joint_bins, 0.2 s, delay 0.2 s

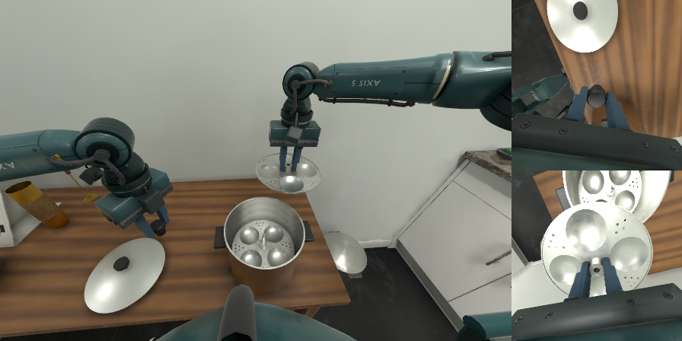R joints 117 30 -109 92 -67 84 -119, 481 -122 274, 0 1 -100, 6 100 1, 21. L joints 104 55 -98 126 -81 89 131, 357 198 217, -1 0 -100, 87 -49 -1, 30. Torso joints 410. Base. Camera 115 -7 551, 79 -6 -62, -7 -100 0

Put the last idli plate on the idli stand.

128 128 128 128 128 128 128 0 128 128 128 128 128 128 128 0 128 127 120 128
